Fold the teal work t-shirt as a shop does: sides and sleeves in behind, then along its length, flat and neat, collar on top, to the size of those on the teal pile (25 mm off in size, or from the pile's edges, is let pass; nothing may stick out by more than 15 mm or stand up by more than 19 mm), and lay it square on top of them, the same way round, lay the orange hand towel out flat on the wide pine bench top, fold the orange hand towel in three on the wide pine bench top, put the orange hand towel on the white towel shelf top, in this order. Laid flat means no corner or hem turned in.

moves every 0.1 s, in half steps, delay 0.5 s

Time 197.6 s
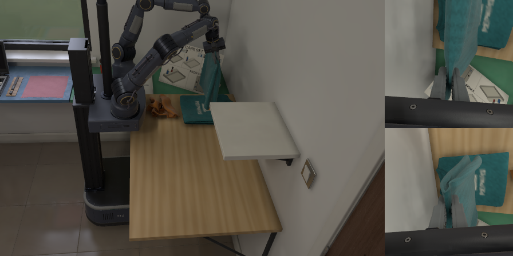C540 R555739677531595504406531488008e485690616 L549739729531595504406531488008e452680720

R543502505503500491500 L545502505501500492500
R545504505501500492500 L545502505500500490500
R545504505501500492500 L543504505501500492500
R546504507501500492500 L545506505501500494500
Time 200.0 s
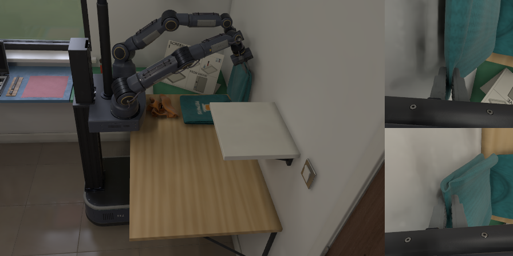C540 R598754682549587506414550489007e504712635 L592753734550587507414550489008e484704720

hold
hold
hold
hold
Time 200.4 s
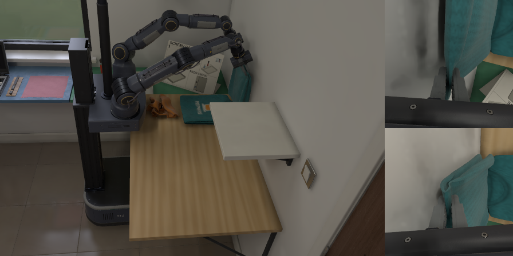C540 R598757682549587506414550489007e505713634 L592757734550587507414550489008e484704720

hold
hold
hold
hold
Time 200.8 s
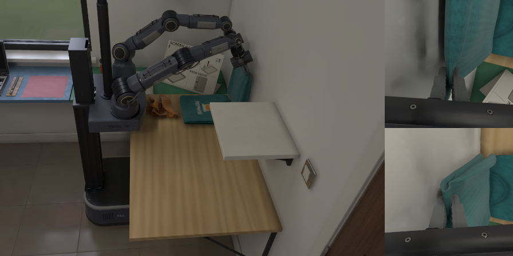C540 R599757682549587506414550489007e505713634 L592757734550587507414550489008e484704720

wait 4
R496504499 L496504499
R496512499 L496510499
R496514499e507508493 L496514499
R494514499e507508491 L494514499
R489514498 L489514498
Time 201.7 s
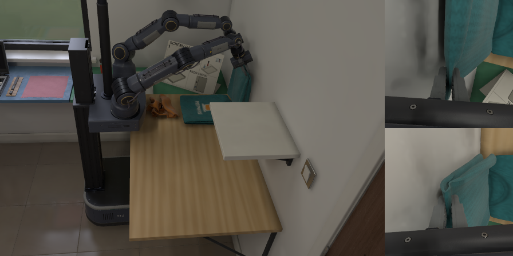C540 R599757682549587507414550489007e505713634 L592757734550587507414550489008e484704720

R486512498 L486514498
R481514497 L480512499
R477514496 L475512498
R471512495 L473514496
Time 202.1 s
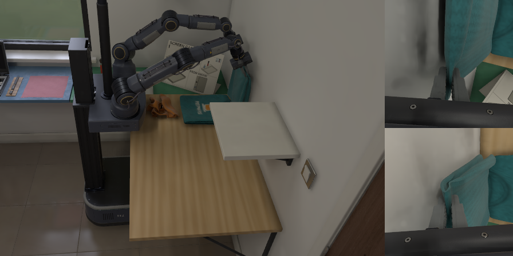C540 R598760683549587506414550489007e505713632 L591759734549587507414550489008e484703719

R469514495 L471512495
R469514495 L467512495
R467512495 L465512496
R465514496 L465516496
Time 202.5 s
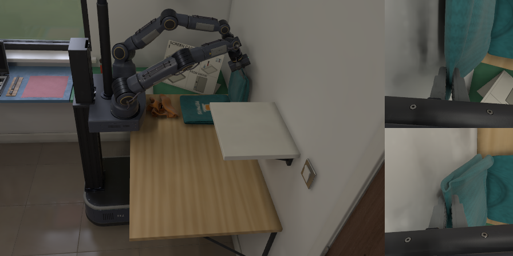C540 R595763682550587507414550489007e504710629 L588763734550587507414550489008e481700719

R463516494 L465516494
R463518494 L465518494
R465518494 L463516494
R465518494 L463520496
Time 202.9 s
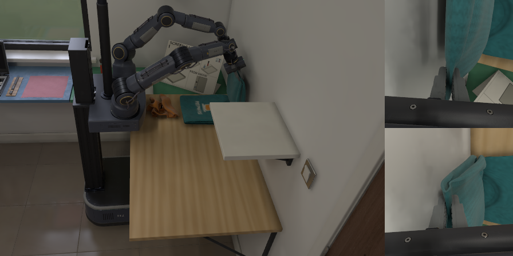C540 R589766681550587507414550489007e501706625 L582766733550587507414550489008e476695718

R465518496 L467518495
R465520496 L467522495
R467522495 L467520495
R471522495 L469522495
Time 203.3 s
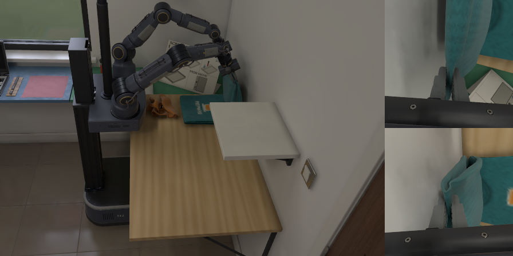C540 R581771680550587507414550489007e498702621 L575770731550586507414550490008e472691717

R471522495 L471522495
R471520497 L473520496
R473518496 L473518496
R475518496 L473520496
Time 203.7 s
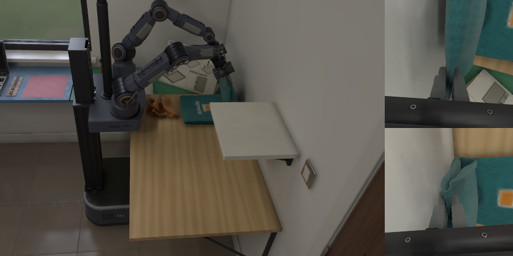C540 R574775679550587507414550489007e495699620 L568775731550586507414550489008e468689717

R479518497 L477518498
R479518497 L482518499
R481516497 L484516499
R489508498 L488508498
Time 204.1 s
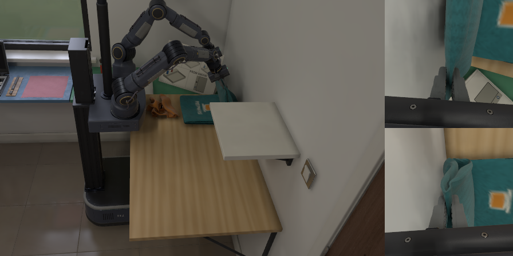C540 R569780678550587507414550489007e493697619 L562780730550587507414550489008e466687717

hold
hold
hold
hold
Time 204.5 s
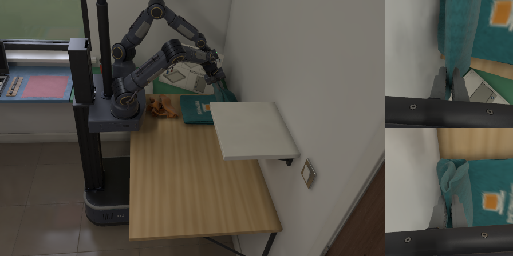C540 R564785678550587507414550489007e492696619 L558784729550587507414550489008e466687717

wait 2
R492498499 L492500499
R486500498 L486500498
R481500497 L481500497
R481500497 L481500497
R479504497 L479504497
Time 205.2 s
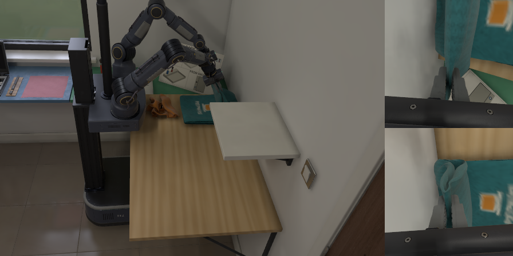C540 R564785678549587507414550489007e492696619 L557785729550587507414550489008e465687717

R477506498 L479506497
R475508496 L477508496
R475508496e497498496 L475508496
R475510496 L473510496
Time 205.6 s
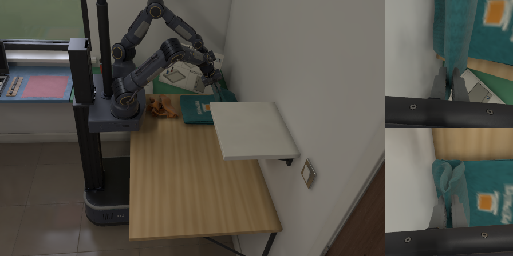C540 R560786677549587507414550489007e491695619 L553786729550587506414550489008e463686717

R475512494 L473512496
R471514497 L471514497
R471516497 L471516495
R469520495 L469520495
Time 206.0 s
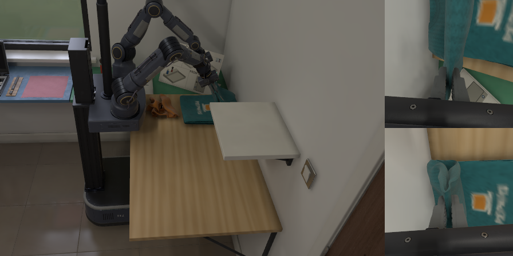C540 R555788677550587507414550489007e489693619 L549788728550587507414550489008e462684716

R467524495 L469524495
R467528495 L467528495
R467532495 L465532496
R467534495 L467534495
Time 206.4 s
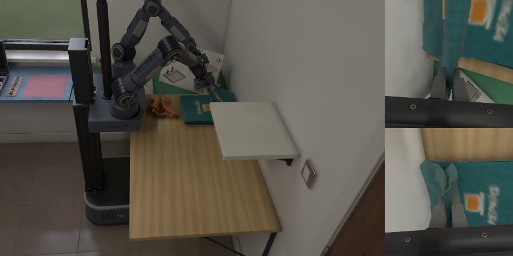C540 R550791676550587507414550489007e488692619 L543791727550587507414550489008e460684716

R467534495 L467534495
R469532495 L471532497
R471530497 L473530496
R475530496 L473530496
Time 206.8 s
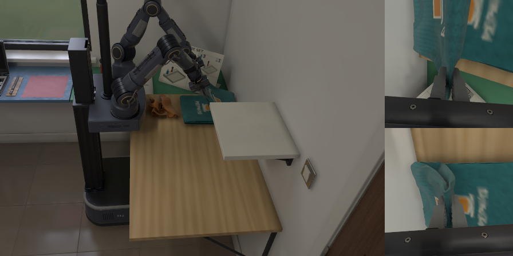C540 R543798675550587507414550489007e487692622 L536797726550586507414550489008e460684716

R475530496 L473530496
R475528496 L477528496
R477526498 L479526495
R479528497 L479528495
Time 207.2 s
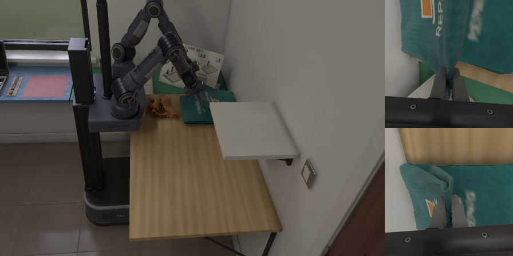C540 R537805674550587507414550489007e488693625 L530805725550586507414550489008e463686716

R481526497 L481526497
R483524495 L482524499
R483522497 L484522499
R486520498 L485520496
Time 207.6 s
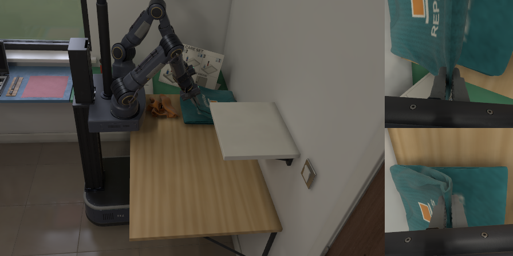C540 R532812673549587507414550489007e491695629 L525812725550587507414550489008e467688717

R488518498 L485518496
R491510497
L496502501
hold
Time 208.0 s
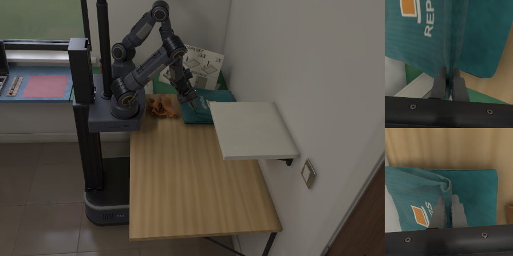C540 R528818672549587507414550489007e494698631 L522818724550586507414550489008e472691718

hold
hold
R498498500
hold
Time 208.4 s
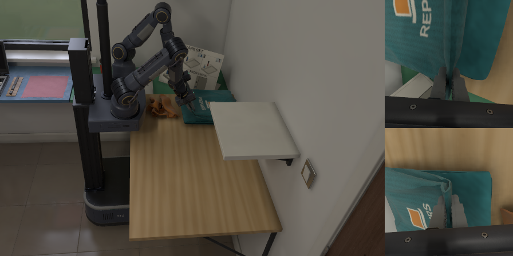C540 R527820672550587507414550489007e495700632 L520820724550586507414550489008e474693718

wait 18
R494500499500500498500 L494500499
R488502498 L489500498500500498500
R486504498499500496500 L486502498501500496500
R486504498501500496500 L486506498501500496500
R486508498501500496500 L485508496499500496500
R487512496 L488510498499500496500
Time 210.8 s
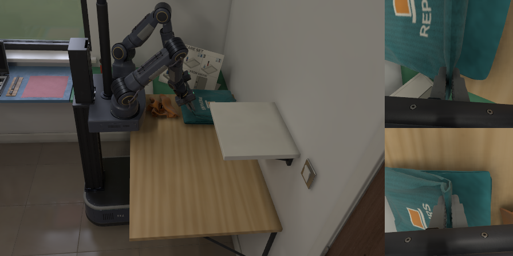C540 R527820672550587506414550489007e496700632 L520820724550587507414550489008e474693718

R488516498499500496500 L488514500501500494500
R489518498501500492500 L490518500501500494500
R491520497501500492500 L491522497501500494500
R494522499501500494500 L492524499501500494500
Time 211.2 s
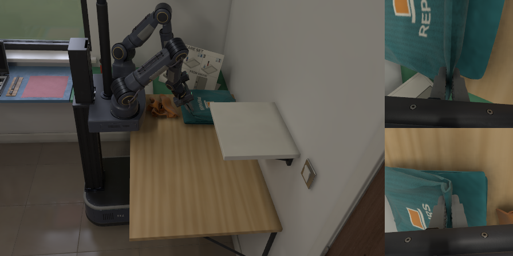C540 R524821672552585507415552490007e497702633 L517822724552585507415552490008e475694718

R494522501501500494500 L494522499501500494500
R496520501 L496520499501500494500
R496512499502500498500 L496512499
R498504498
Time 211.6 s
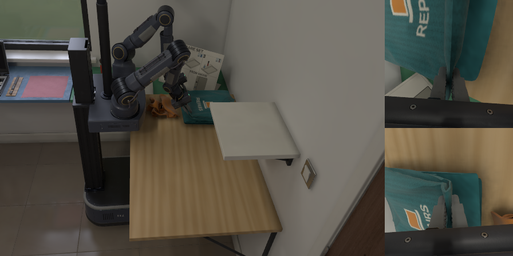C540 R522825672555583507418556490007e500707635 L516825723555583507417556490008e480699717

hold
hold
R500500500500500500514 L500500500500500500514
R498498498500500500516 L498498500500500502516
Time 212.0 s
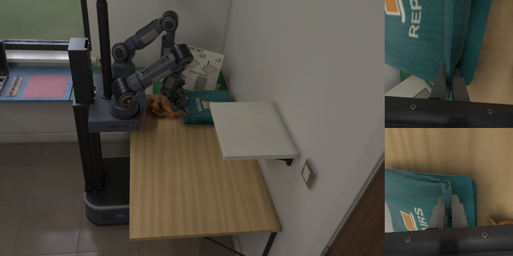C540 R521830672558581507420558490008e504712638 L515830723559581508420559490008e485705717

R489500498 L490500500
R479500497498500500520 L481500497500500500512e501502494
R469502497499500504500 L471502497499500504500e501500494
R467502495499500508511 L465504496499500508509e498496498
R471506497498500512500 L469506497498500512500e494492501
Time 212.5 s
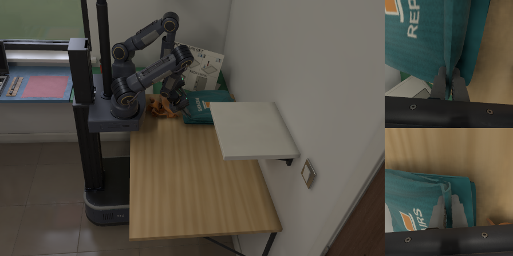C540 R521830672559581508420559490008e504712638 L514830723559580508420560490009e485705717

R477508498499500516500 L477508498497500517500e490490504
R486510498499500516500 L486510498499500516500e493490505
R494512499498500514500 L492512499498500514500e497496505
R498510500500500510500 L496510499498500511500e501500504
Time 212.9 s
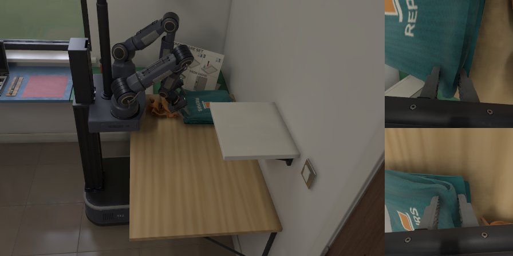C540 R517831671557582507419557490034e503712639 L510830723557582508419558490034e485705716

R498506500499500506500 L498506498499500506500e502502502
R498506498 L498506498501500504500e502502502
R500502498 L498502500e500500502
R500492498499500504500 L500492500499500506500
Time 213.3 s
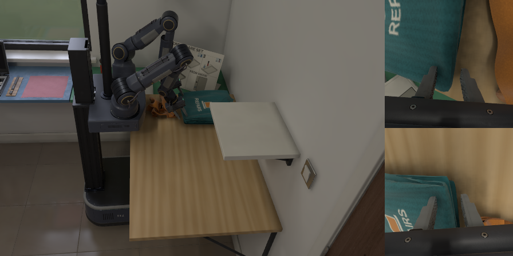C540 R513833670547588506413548489037e503711637 L506833722548588506413548489036e483703717

R500480498498500511500 L500480500498500511500
R502462498497500519500 L502462500499500516500
R506448499498500523500 L506448499498500523500
R511442502498500527500e471458448 L510442500496500527500
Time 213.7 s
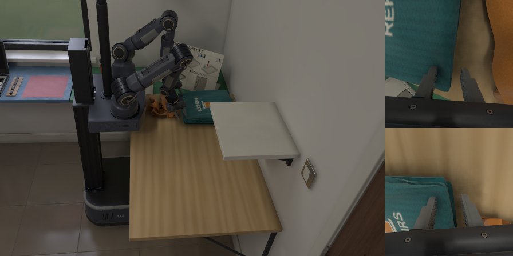C540 R513833671544590505411544489037e503711637 L506833722544589506411545489036e483703717

R513446504498500527500 L512446500496500527500
R508468501499498516500 L508466499499500516500
R500490500499498506500
hold
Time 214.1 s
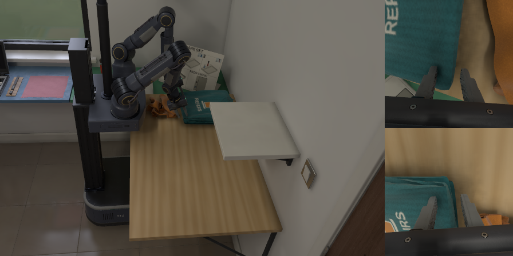C540 R513829670537593504408537489036e498704635 L507829722538593505408538489036e478697718

hold
hold
hold
R498500498
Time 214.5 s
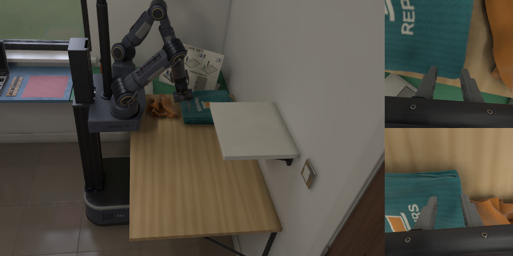C540 R516818671521598503403521488036e494698624 L509818722521598503403521488036e467688716

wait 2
R511496494500500502500 L510494500498500502500
R524490488501500504503 L521488503497500505500
R534488486503500506500 L529486503495500505500
R541490487503500506505 L535486502493500505500
R546492484503500506500 L543488501493500505500
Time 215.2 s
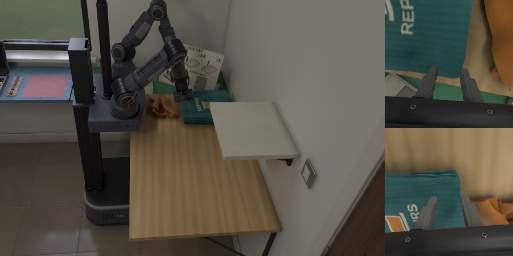C540 R516819671521598503403521488036e494698624 L509818722521598503403521488036e468688716

R552494485503500508503 L551490504493500505500
R560494484503500508500 L559492505493500505500
R564496484503500508504 L565494504493500507497
R570500485503500508500 L572496505491502506500
